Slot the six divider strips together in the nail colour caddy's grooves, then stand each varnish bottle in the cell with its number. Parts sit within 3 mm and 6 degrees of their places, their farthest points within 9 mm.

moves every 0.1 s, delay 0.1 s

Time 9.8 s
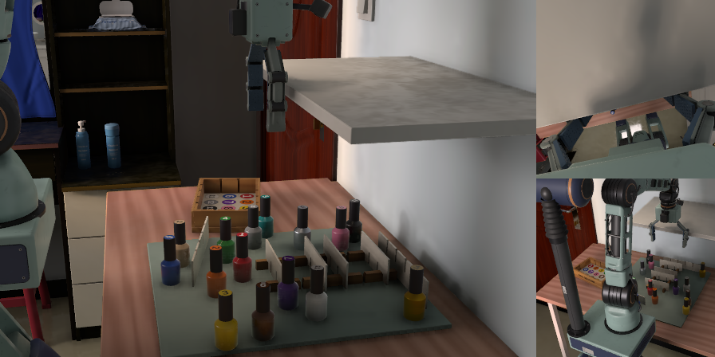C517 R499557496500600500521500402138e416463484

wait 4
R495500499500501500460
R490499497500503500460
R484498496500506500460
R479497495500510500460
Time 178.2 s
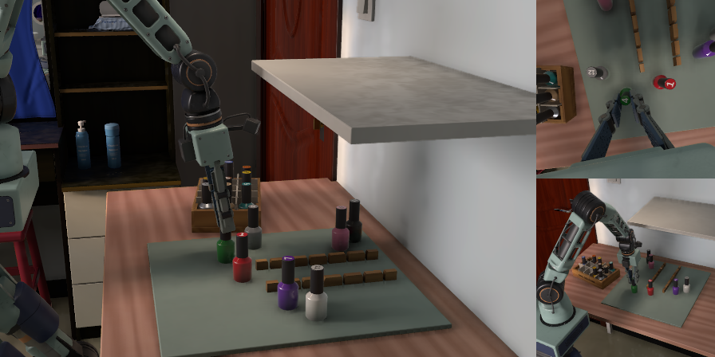C517 R479610537516599504529499404020e408481516

R499479503499499500500
R498478506500498500500
R496476519500496499500
R492476531501494499500
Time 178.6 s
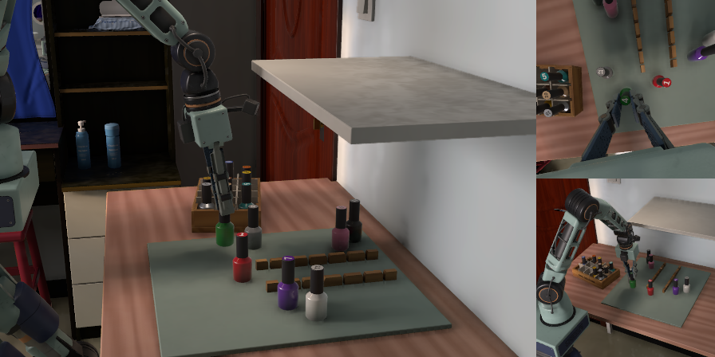C517 R478601542517598505533499406020e402477520

R492476540500491499500
R494476542500489500500
R499477544501489500500e498497508
R504479543501489500500
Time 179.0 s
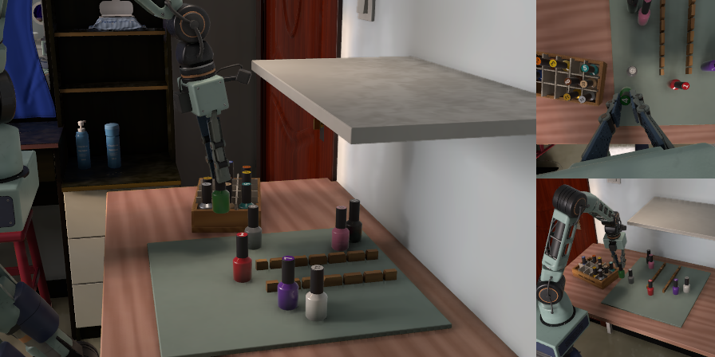C517 R476592559517598507546499411020e397473527

R509482544501489499500
R512487545502490499500
R515491547502490498500
R517495546502490498500
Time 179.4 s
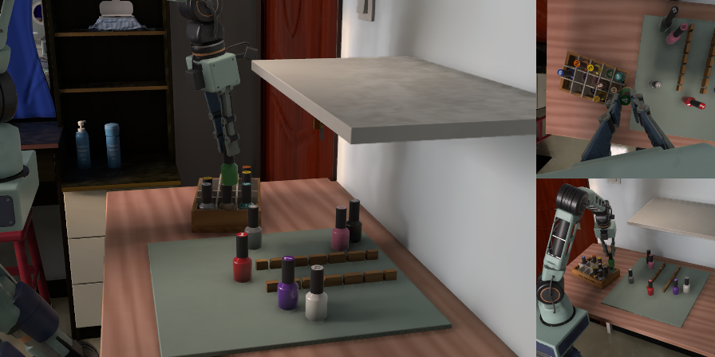C517 R481585578517598511559499419020e404476529

R516501540501490499500
R514507533500491500500
R510516522499492502500e530518504
R505522512498494502500e527518502
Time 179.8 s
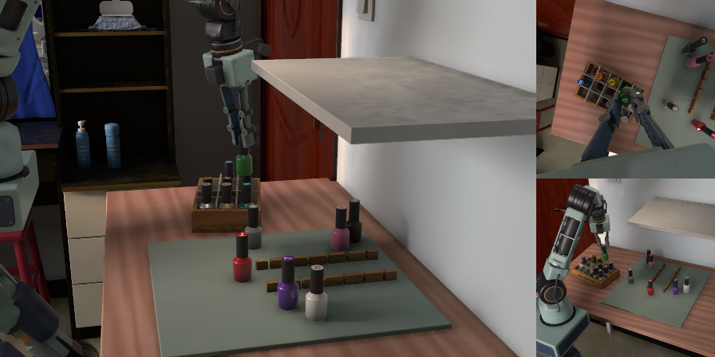C517 R487589593514598512570499429020e418483532

R502521504498497501500
R500516501
R500509500500499500500
hold
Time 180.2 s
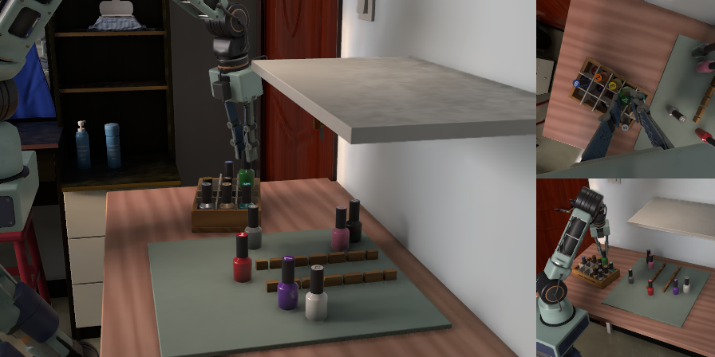C517 R488596594512599511572499431020e424486532

hold
hold
R499504500
R499509500
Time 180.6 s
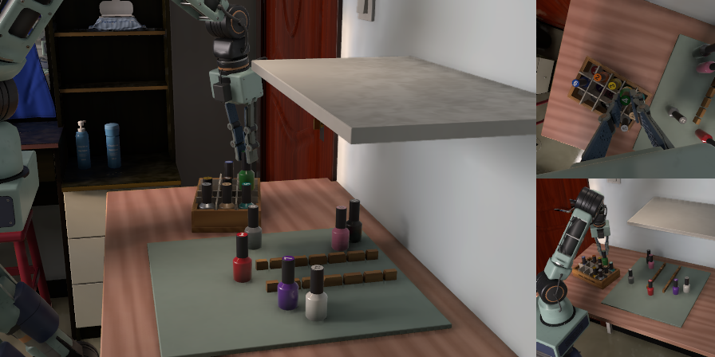C517 R488597594512599511573499431020e424487532

R500515500501500500500
R500520500
R500522500
R500520500
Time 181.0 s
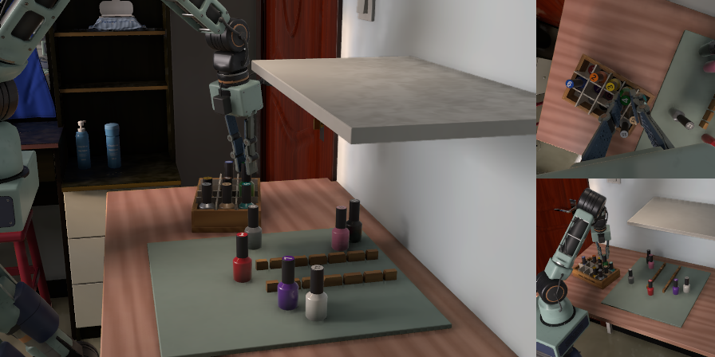C517 R488606594512599512573500431020e427489533

R500516500
R500511499
R500507500
R500505500500500500510
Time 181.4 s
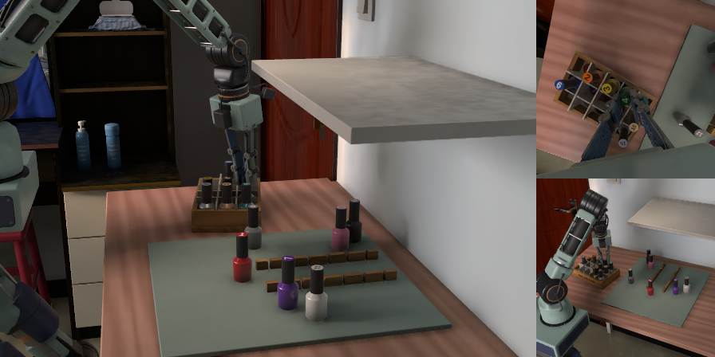C517 R488610594512599512573500431020e430491534

R500502500500500500507
hold
hold
hold
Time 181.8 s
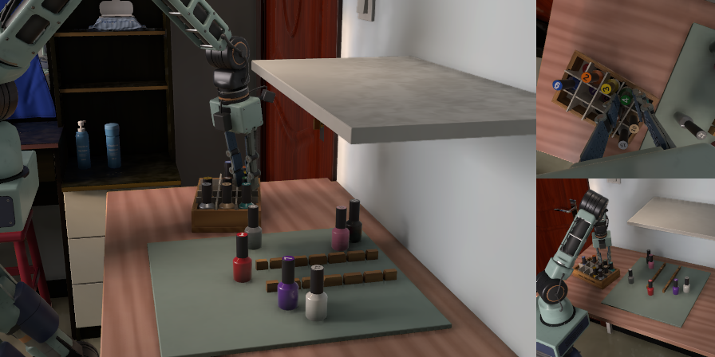C517 R488611594512599512573500431030e430491534

hold
hold
hold
R500493500
R500485500
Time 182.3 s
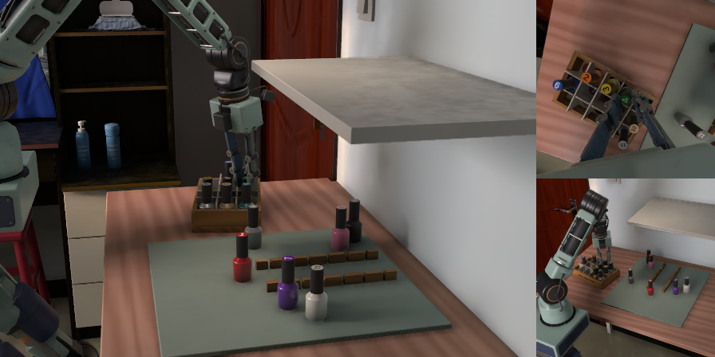C517 R488610594512599512573500431027e429491534

R500481498
R499481494499501500508
R499484481499505500500
R497488469500508501500e483490485
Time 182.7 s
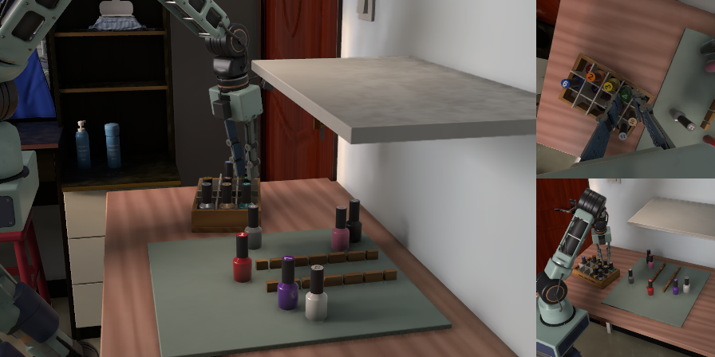C517 R488602590513599511570499429035e424487532

R496491457500510501500e480489481
R495494451500511501500e477488483
R494497450500512501500e477489485
R495500449499513500500e479491487
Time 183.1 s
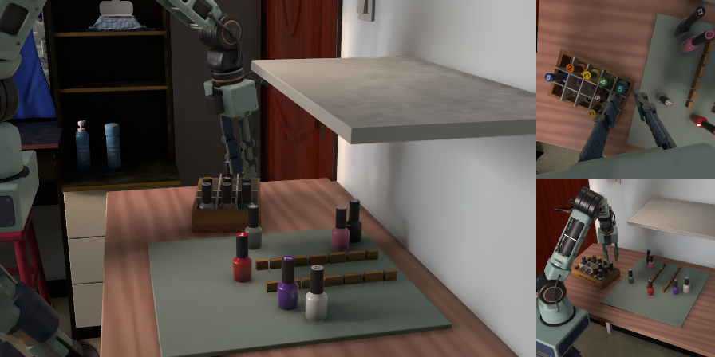C517 R486599573513599509560500420035e414482524

R497501450499513500500
R498501449500514500500
R501501449500514500500
R504502449499513500500
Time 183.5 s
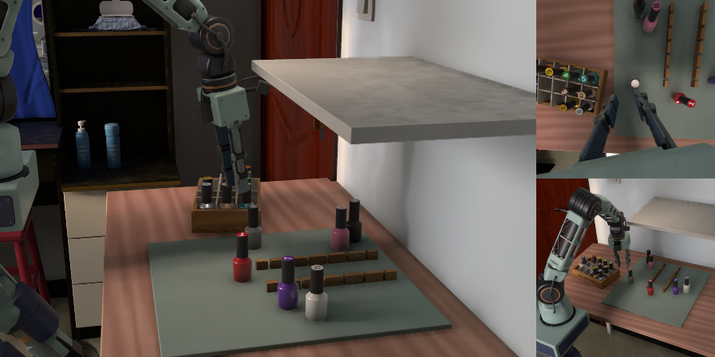C517 R484599551515599507542500409035e407479519

R506502449499513500500
R505502449500512500500
R504503452500511500500e496505484
R503505456499511500500e498506485
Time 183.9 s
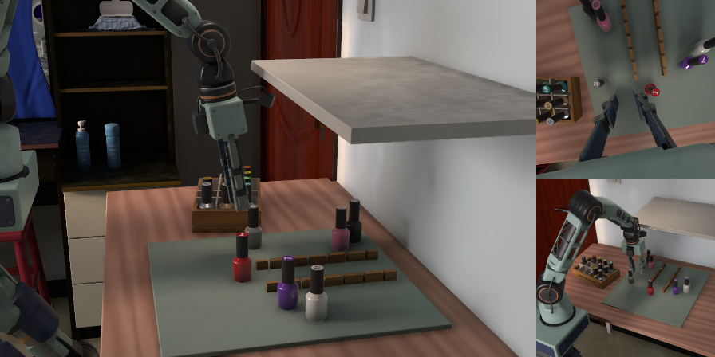C517 R486600529516599504524500403035e405481513

R502508470499507500500e501505490
R502508484499504500500
R501506493
hold
